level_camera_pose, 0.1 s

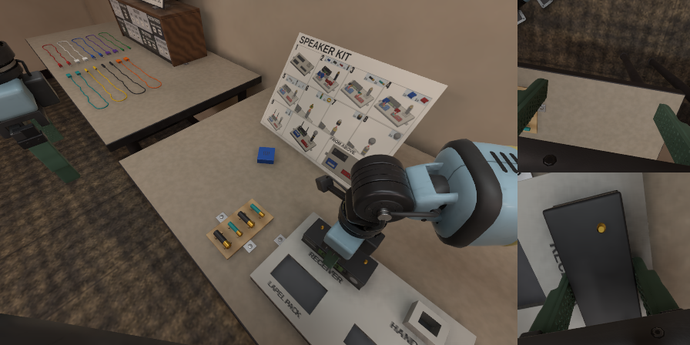R 163 446 181, 0 100 0, 72 0 70, 56. L -318 243 258, 0 100 -1, -66 1 75, 110. Base. Camera 484, 0 75 66, 100 0 0
R541612295500600500572500570056 L420561315500600499434501575110 B500500500

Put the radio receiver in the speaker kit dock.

R541613295501600500572500570046
